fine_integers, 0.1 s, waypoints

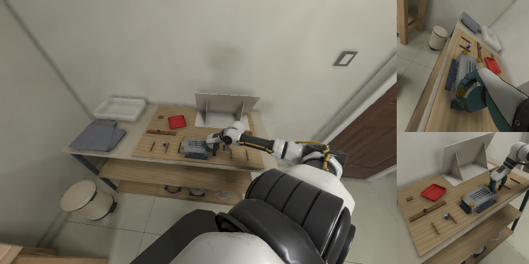R 374 -415 77, 0 -1 -100, 87 49 0, 14, tips 15 33 123, 25 63 125, 6 62 124, -10 42 57, -22 41 51. Base. Head -39 45. Camera 56 -57 719, 54 -44 -72, -63 -78 0
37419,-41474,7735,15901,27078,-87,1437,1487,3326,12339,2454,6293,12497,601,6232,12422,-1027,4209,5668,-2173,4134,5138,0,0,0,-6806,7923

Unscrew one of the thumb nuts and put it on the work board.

37465,-41467,7807,11429,29329,-50,75,1766,5781,11336,2144,5066,12084,521,5119,11913,-1022,4301,5574,-2109,4061,5163,-12,-11,-7,-6746,7911
